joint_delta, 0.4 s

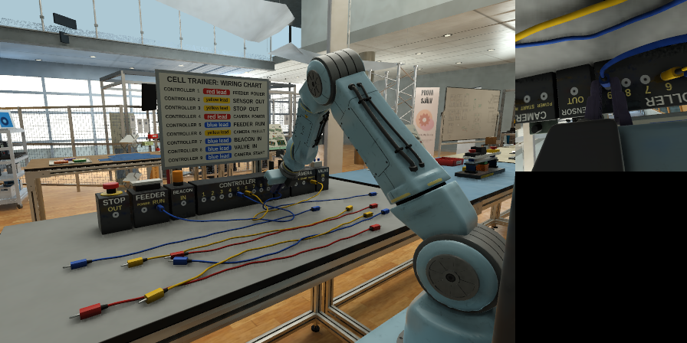R joints -7 35 -30 100 68 29 97, 683 -121 60, 64 0 -76, 1 100 0, 12. Torso joints 457. Base. Camera -112 507 293, 81 -56 -17, -57 -82 -1

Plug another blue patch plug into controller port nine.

R497511493480486509518488
